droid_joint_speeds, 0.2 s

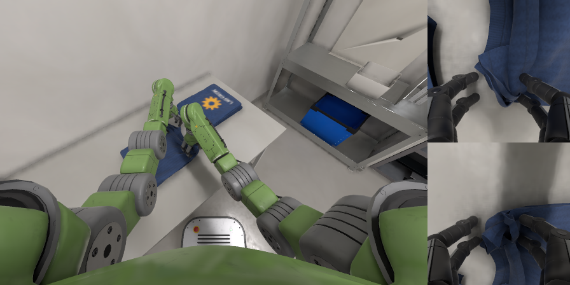R joints -33 17 36 50 137 131 35, 494 102 26, -6 7 -100, -66 74 9, 61, tips 18 -38 147, 18 39 147, -18 38 147, -18 -38 147. L joints 3 39 24 29 36 -118 -12, 645 243 25, -6 7 -100, -66 74 9, 61, tips 19 38 146, 18 -38 147, -18 -39 146, -18 39 146. Torso joints 687. Base. Head 0 58. Camera 104 1 719, 53 0 -85, 0 -100 0

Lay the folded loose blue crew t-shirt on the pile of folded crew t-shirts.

[0.02, 0.00, 0.00, 0.00, 0.00, 0.00, -0.02, 0.52, 0.000, 0.000, 0.000, 0.000, 0.000, 0.000, 0.000, 0.000, 0.000, 0.000, 0.000, 0.000, 0.00, 0.00, 0.00, 0.00, 0.00, 0.00, 0.00, 0.52, 0.000, 0.000, 0.000, 0.000, 0.000, 0.000, 0.000, 0.000, 0.000, 0.000, 0.000, 0.000, 0.000, 0.000, 0.000, 0.00, 0.00, 0.00]
